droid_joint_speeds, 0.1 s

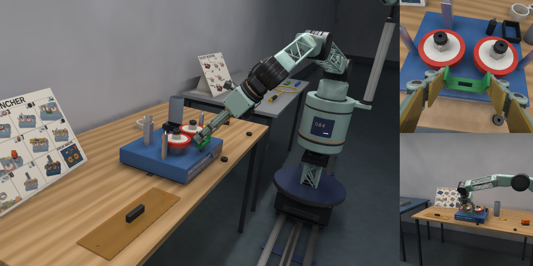R joints 8 72 33 -40 74 -87, 1119 -355 137, 0 -62 -79, -100 -1 0, 80. Torso joints 39. Base. Camera 2154 94 570, -85 -39 -36, -45 89 9

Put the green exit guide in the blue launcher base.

[-0.01, 0.03, -0.03, 0.00, 0.00, 0.01, 0.60, 0.000, 0.000, 0.000, 0.00]
